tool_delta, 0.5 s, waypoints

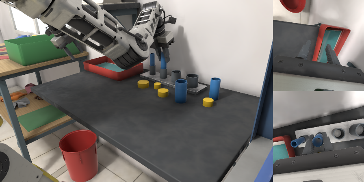R 107 236 854, 26 93 26, 71 0 -70, 24. L -301 229 984, 33 88 34, 62 -47 63, 45. Base. Camera 335, -2 41 91, 100 4 0

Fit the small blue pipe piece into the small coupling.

R493500516500500500492 L500500500 B500500500
